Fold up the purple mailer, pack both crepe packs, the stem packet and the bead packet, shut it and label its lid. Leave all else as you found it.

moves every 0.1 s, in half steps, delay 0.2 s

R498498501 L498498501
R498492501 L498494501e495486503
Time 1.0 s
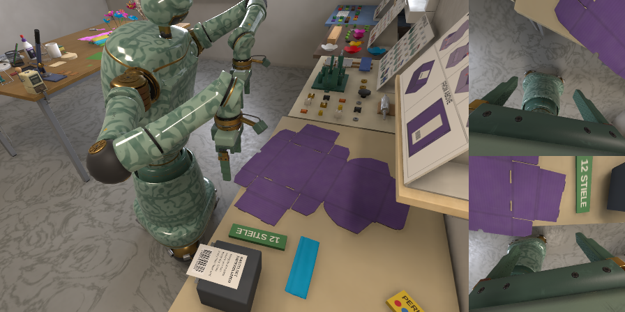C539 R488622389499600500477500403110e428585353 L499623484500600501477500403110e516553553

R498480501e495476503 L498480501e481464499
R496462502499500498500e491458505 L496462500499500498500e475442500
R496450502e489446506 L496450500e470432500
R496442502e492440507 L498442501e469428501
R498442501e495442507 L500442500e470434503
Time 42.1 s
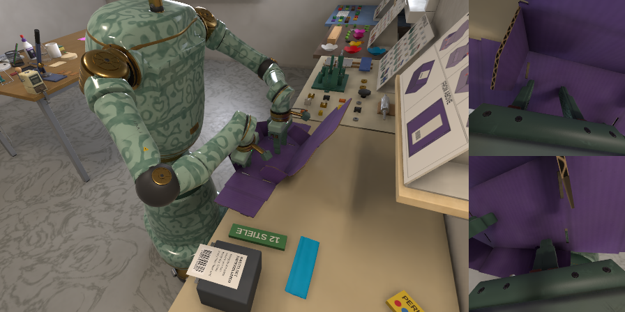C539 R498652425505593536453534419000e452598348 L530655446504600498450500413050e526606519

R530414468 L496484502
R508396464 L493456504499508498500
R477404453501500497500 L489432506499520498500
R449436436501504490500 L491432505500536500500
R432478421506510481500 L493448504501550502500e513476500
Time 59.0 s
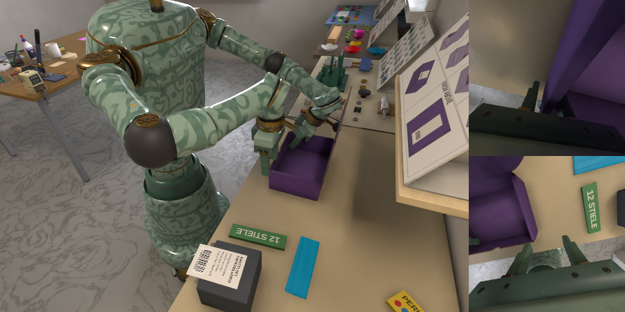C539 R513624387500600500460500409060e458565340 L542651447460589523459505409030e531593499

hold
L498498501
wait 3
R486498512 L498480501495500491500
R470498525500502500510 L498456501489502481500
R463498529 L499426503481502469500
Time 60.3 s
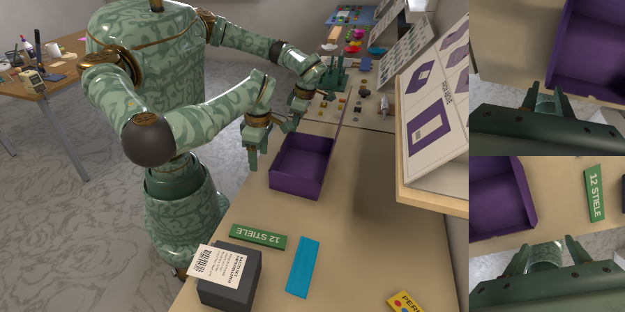C539 R506624394500600500459500409070e458564340 L542627447493600504459501409032e537584516

L515418490e515436485
L510444493e508454486
L505470497e502476492
hold
hold
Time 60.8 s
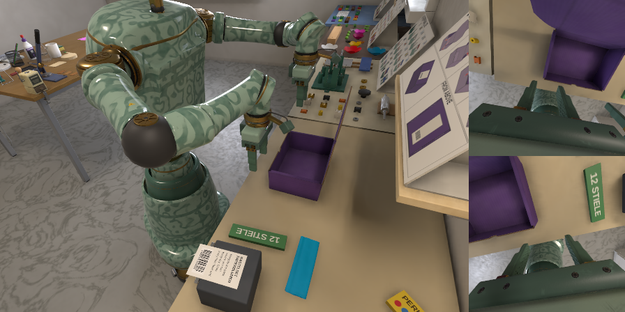C539 R506624393500600500459500409070e458564340 L546606445500600500458500409039e540570514

hold
hold
hold
R498498501
hold
hold
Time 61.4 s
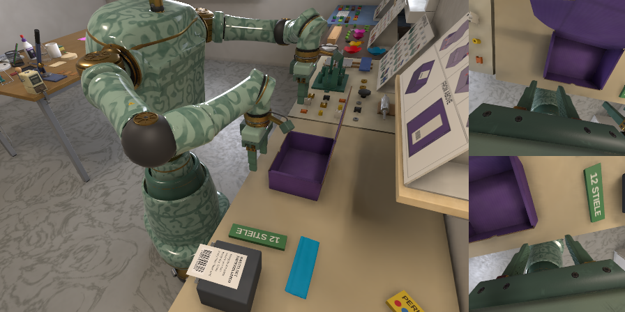C539 R506624394500600500459500409070e458564340 L546605445500600500458500409039e540570514

B501499503
B502497513
B504493528
B506490542
B508487555
B510485562
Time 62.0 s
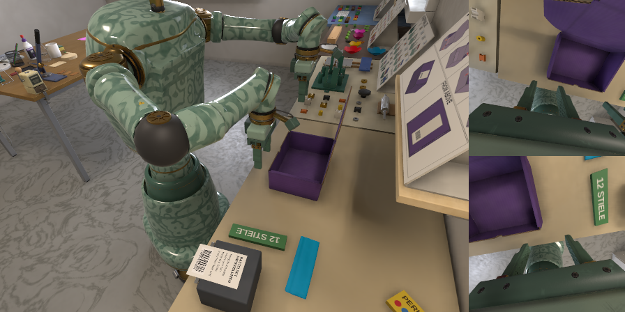C539 R512624398500600500466500406070e468564340 L548605452500600500465500406039e537570521

B511483569
B512482573
B512483572
B511484569
B509485562
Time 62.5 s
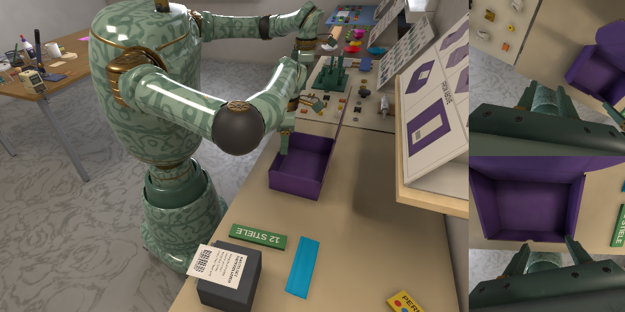C539 R530624414500600500491500400070e502564348 L551605476500600500491500400039e522570539

B508487553
B507490541
B504493527
B502497513
hold
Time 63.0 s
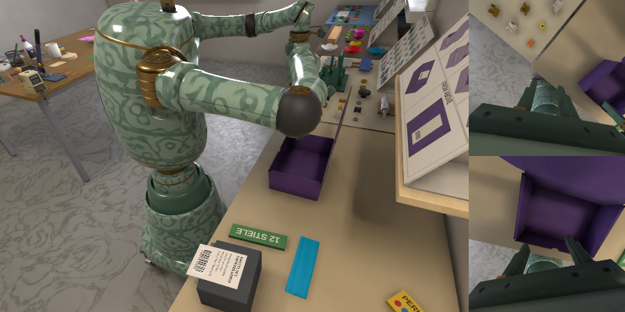C539 R540624428499600500509500400070e524564358 L549606492500600500508500400039e509570550

hold
hold
hold
hold
R490502478
R480506451
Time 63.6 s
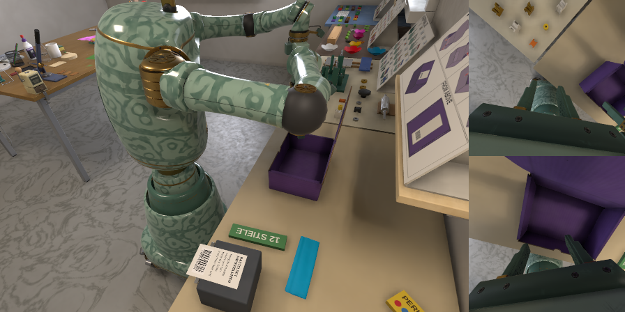C539 R540624429500600500510500400070e525564358 L549605493500600500509500400039e509570550

R468510420
R459512399
R456512390
R456514390
R458514389
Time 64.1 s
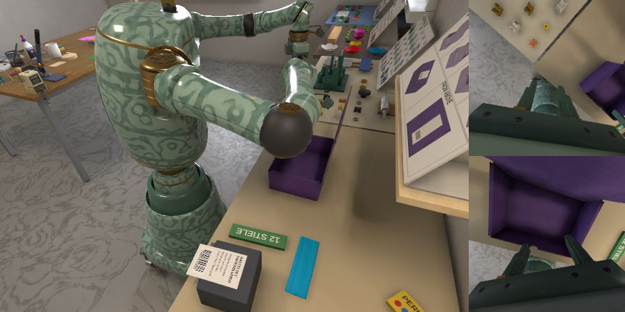C539 R531627407500600501510501400070e510565338 L549605493500600500509500400039e509570550

R460516389498496501497
R472522386498474501500
R484528386498452501500
R499532385498442501500
R509534386497440499500
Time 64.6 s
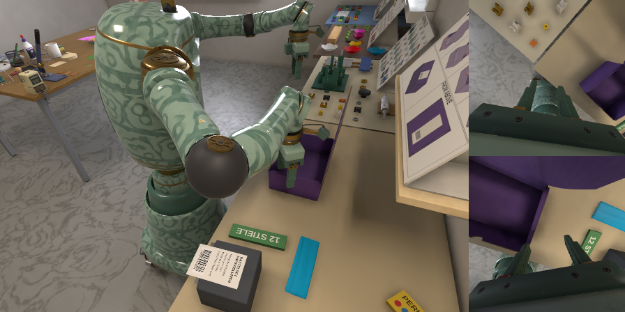C539 R523633377500600501528501404067e481564319 L549605493500600500509500400039e509570550

R514536388497440499500
R515538389497440499500
R515538389499438498500
R512536393499440498500
R510528415497452499500
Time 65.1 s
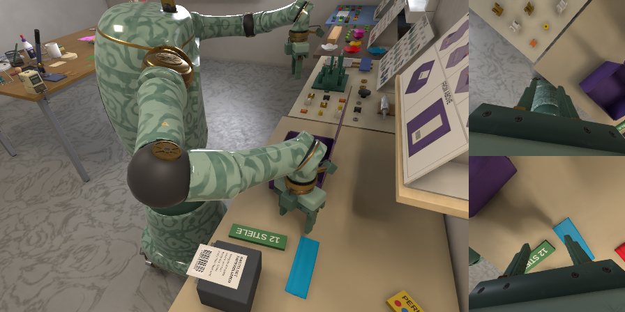C539 R527643346500600500575500434067e467561315 L549605493500600500509500400039e509570550

R508520439498466501500
R504510470500482500500
R501504493499494498500
R500500500
hold
